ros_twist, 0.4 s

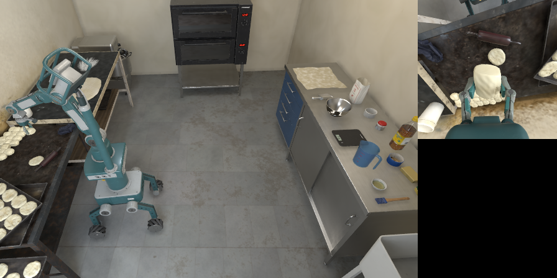R 463 -72 275, 0 0 -100, 23 97 0, 39. Base. Camera -604 1354 1457, -9 -71 -70, -99 12 0

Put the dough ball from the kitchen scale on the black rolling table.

twist: {linear: {x: 0.164, y: -0.106, z: -0.127}, angular: {x: 0.00, y: 0.02, z: -0.49}}
gripper: {position: 0.038}
cmd_vel: {linear: {x: 0.000, y: 0.000}, angular: {z: 0.000}}
